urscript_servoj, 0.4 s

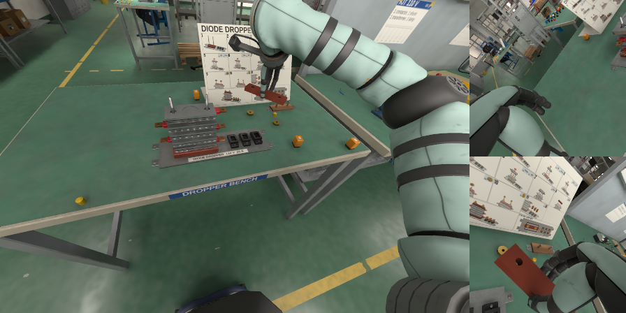R joints 108 65 -65 91 114 -136 141, 634 -267 176, 0 -1 -100, 67 -74 1, 27, tips 13 19 104, 21 58 105, 5 59 105. L joints 143 107 -84 103 141 -107 52, 469 371 321, 0 0 -100, -98 21 0, 72, tips 12 3 105, 21 -82 105, 5 -82 105. Torso joints 120. Base. Camera 235 -26 397, 60 -26 -76, -29 -95 9
servoj([1.8835, 1.1318, -1.1346, 1.5825, 1.9971, -2.3665, 2.4579]) # right
rq_move(171) # right
set_thumb([0.013, 0.019, 0.104]) # right
set_index([0.021, 0.058, 0.105]) # right
set_middle([0.005, 0.059, 0.105]) # right
servoj([2.4976, 1.8749, -1.4586, 1.8007, 2.4680, -1.8742, 0.9122]) # left
rq_move(26) # left
set_thumb([0.012, 0.003, 0.105]) # left
set_index([0.021, -0.082, 0.105]) # left
set_middle([0.005, -0.082, 0.105]) # left
set_torso([0.120])
set_base([0.000, 0.000, 0.0000])

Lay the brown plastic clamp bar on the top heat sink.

servoj([1.9823, 1.0159, -1.0747, 1.5684, 2.0408, -2.3560, 2.2859]) # right
rq_move(216) # right
set_thumb([0.015, 0.039, 0.098]) # right
set_index([0.019, 0.047, 0.102]) # right
set_middle([0.005, 0.049, 0.102]) # right
set_thumb([0.012, 0.003, 0.104]) # left
set_index([0.020, -0.083, 0.105]) # left
